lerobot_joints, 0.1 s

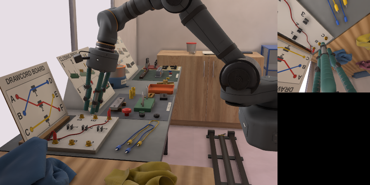R joints -40 53 34 82 -5 64 56, 646 51 139, 21 14 -97, -98 5 -21, 25. Torso joints 699. Base. Camera 297 1024 457, 18 -95 -25, -98 -19 0
{"j1.pos": -40.2, "j2.pos": 52.8, "j3.pos": 33.9, "j4.pos": 82.0, "j5.pos": -4.5, "j6.pos": 63.8, "j7.pos": 55.7, "grip.pos": 20, "t1.pos": 698.9, "forward.pos": 0.0, "left.pos": 0.0, "turn_left.pos": 0.0}

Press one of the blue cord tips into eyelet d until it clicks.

{"j1.pos": -36.3, "j2.pos": 54.7, "j3.pos": 32.9, "j4.pos": 84.7, "j5.pos": 0.9, "j6.pos": 69.8, "j7.pos": 50.0, "grip.pos": 20, "t1.pos": 698.9, "forward.pos": 0.0, "left.pos": 0.0, "turn_left.pos": 0.0}
